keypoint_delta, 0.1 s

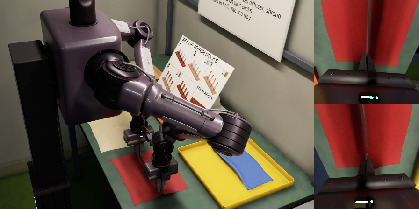R 42 948 911, -1 100 1, 91 0 41, 2. L -42 949 1095, 0 100 0, -91 0 -41, 2. Base. Camera 970, 2 54 84, 100 -3 0

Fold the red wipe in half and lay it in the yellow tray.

R500474501496499497504500501 L500473500505500501496500498 B500500500
